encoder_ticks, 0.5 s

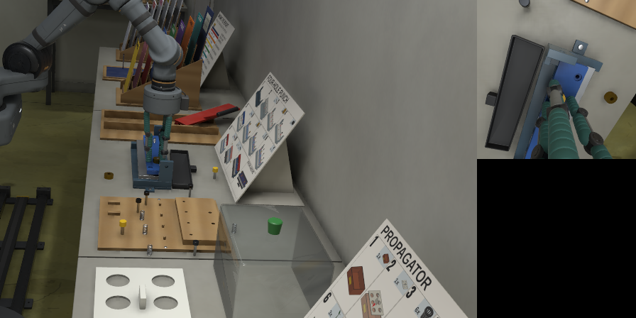R joints -41 57 34 103 -13 50 0, 537 2 57, 0 0 -100, -48 -88 0, 31. Torso joints 711. Base. Camera 394 -1759 742, 19 92 -35, 98 -16 12
1579,2695,2432,3225,1897,2616,2045,31,711,0,0,2048

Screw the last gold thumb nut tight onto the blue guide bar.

1585,2693,2431,3229,1907,2613,2009,31,711,0,0,2048
